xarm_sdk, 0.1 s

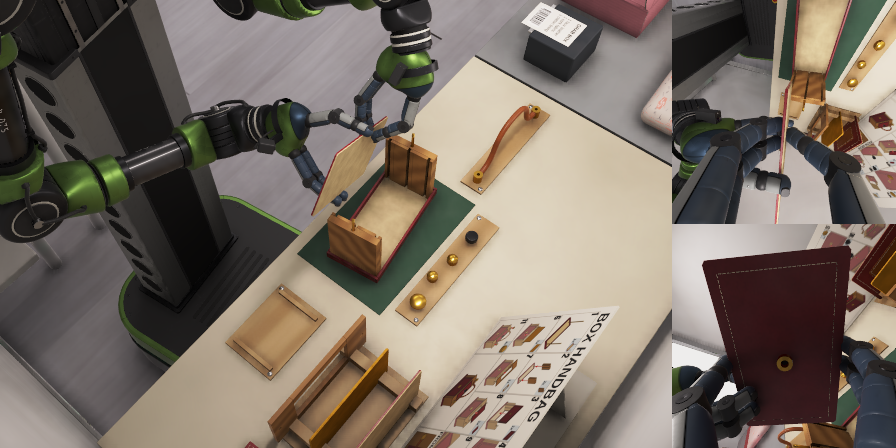R 391 30 1063, 99 -1 -11, -10 -52 -85, 111, tips 0 -64 146, 12 64 147, -12 64 147. L 397 94 1080, -19 -51 -84, 98 -7 -18, 0, tips 0 9 145, 12 -8 146, -12 -8 147. Base. Camera 771 -534 2039, -30 41 -86, 84 53 -4
right.set_servo_cartesian([391.1, 30.0, 1062.6, -97.1, -31.2, -86.9])
right.set_gripper_position(751)
right.move_thumb(0.0, -64.2, 146.2)
right.move_index(11.5, 64.4, 147.2)
right.move_middle(-11.5, 64.3, 147.3)
left.set_servo_cartesian([397.2, 93.7, 1080.4, -167.8, 30.7, 92.2])
left.set_gripper_position(1)
left.move_thumb(0.0, 9.3, 145.5)
left.move_index(11.5, -8.2, 146.3)
left.move_middle(-11.5, -7.7, 146.8)
base.move(0.0, 0.0, 0.0)

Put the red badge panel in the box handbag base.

right.set_servo_cartesian([391.1, 30.2, 1062.8, -97.1, -31.2, -86.9])
right.set_gripper_position(651)
right.move_thumb(0.0, -46.9, 148.8)
right.move_index(11.5, 49.9, 149.6)
right.move_middle(-11.5, 49.7, 149.7)
left.set_servo_cartesian([397.1, 93.7, 1080.2, -167.7, 30.7, 92.2])
left.set_gripper_position(0)
left.move_thumb(0.0, -16.6, 130.5)
left.move_index(11.5, 12.8, 136.3)
left.move_middle(-11.5, 10.4, 136.7)
